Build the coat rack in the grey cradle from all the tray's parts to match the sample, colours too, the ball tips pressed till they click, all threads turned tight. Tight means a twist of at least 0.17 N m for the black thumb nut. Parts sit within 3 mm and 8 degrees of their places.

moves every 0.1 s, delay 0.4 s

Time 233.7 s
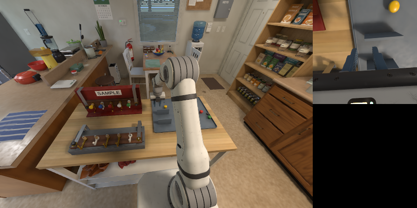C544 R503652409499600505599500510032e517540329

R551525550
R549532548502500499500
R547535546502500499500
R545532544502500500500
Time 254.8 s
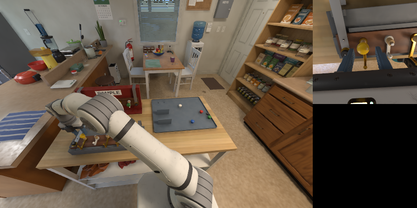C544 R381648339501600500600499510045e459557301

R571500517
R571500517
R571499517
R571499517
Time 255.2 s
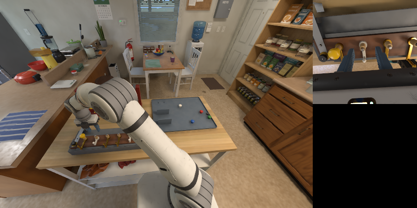C544 R403647344500600500600500510045e471546302

R571500518
R572500518
R572500518500499499500
R571500518
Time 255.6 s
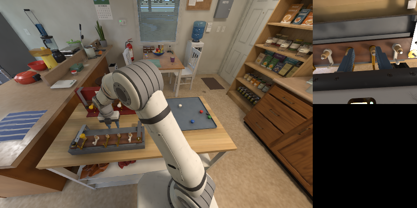C544 R433647351500600499600500510045e487534302

R571500518
R571500518
R572499518
R572500518
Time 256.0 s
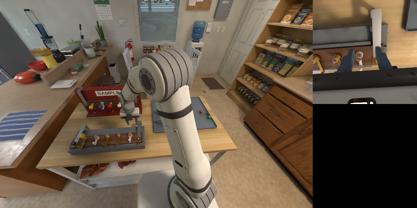C544 R462647358500600499599500510045e503528302

R572500518
R571500518
R571502519
R572506519
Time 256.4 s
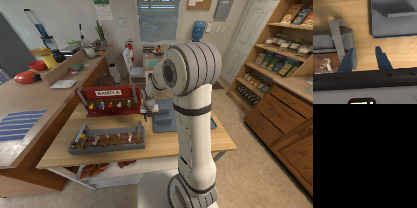C544 R491647365500600499599500510045e515525302

R572514519
R571523519
R569531518
R567536518
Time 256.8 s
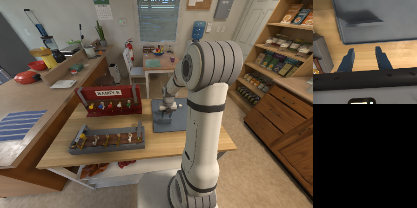C544 R520648372499600499599501510045e526524305

R564537517
R562534516501499499500
R552526514
R537518510
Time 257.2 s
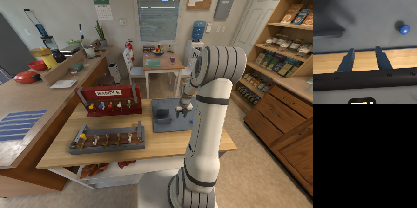C544 R549658378499600499599501510045e538529315

R521510507
hold
hold
R500500500500500500500
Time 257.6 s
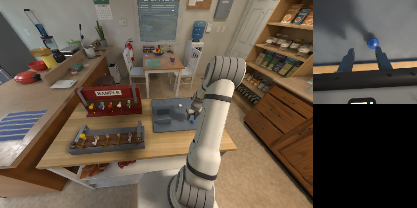C544 R571670384499600499599501511045e551539327

R500500500
hold
R500502501
R499506501
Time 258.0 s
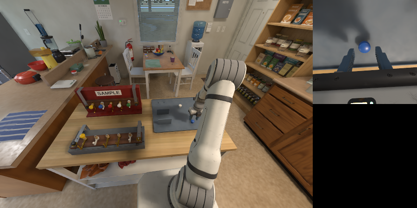C544 R575672385500600500599500511045e554542329

R499512501
R500517500
R500517499
R500512500
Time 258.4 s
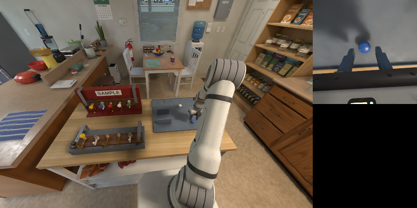C544 R575672385500600500599500511045e554542329

R500507500
hold
hold
hold
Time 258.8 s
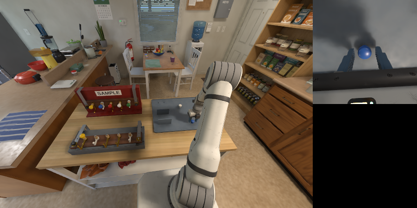C544 R575679385500600499599500511045e555546332

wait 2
R500499500500500500460
R500499500500500500460
R500500500500500500460
R500500500500500500462
hold
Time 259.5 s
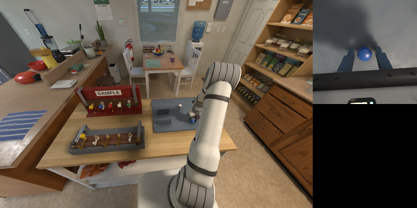C544 R575680385500600500599500511045e556547334

hold
R499497499
R498492499
R491482497
